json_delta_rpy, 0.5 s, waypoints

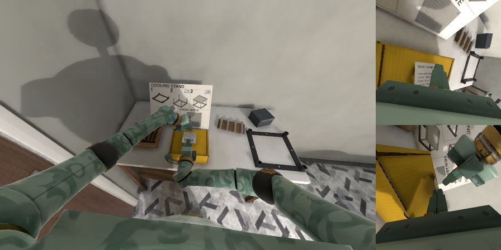R 480 43 134, 97 2 -26, 26 1 97, 0. L 574 41 139, 31 -54 -78, 1 -82 57, 0. Base. Head 6 49. Camera 104 8 702, 66 7 -75, 10 -99 0

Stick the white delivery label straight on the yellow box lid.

{"right": {"position": {"x": -8.3, "y": -0.5, "z": -23.3}, "rotation": {"roll": 0.0, "pitch": 0.2, "yaw": 0.0}}, "left": {"position": {"x": -4.6, "y": -0.5, "z": -32.9}}, "head": {"pan": -0.2, "tilt": 0.0}}
